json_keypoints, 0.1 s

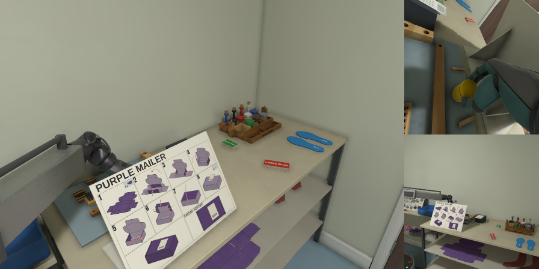R 538 -631 79, -1 0 -100, -62 -79 0, 40, tips 15 18 122, 23 73 123, 6 73 123, -8 30 74, -17 31 65. Base. Camera -169 -317 675, 65 -60 -46, -69 -73 -2
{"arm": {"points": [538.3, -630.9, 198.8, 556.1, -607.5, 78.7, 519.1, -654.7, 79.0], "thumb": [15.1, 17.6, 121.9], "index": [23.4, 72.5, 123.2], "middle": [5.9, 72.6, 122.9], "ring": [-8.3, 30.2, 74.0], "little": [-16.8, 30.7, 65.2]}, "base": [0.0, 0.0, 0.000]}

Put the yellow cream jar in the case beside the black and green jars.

{"arm": {"points": [547.6, -627.1, 219.0, 559.9, -608.7, 99.0, 534.2, -645.7, 99.1], "thumb": [16.0, 33.1, 118.9], "index": [22.4, 63.2, 122.1], "middle": [6.0, 64.3, 121.0], "ring": [-8.2, 29.2, 69.9], "little": [-15.8, 29.7, 61.2]}, "base": [0.1, 0.0, 0.000]}
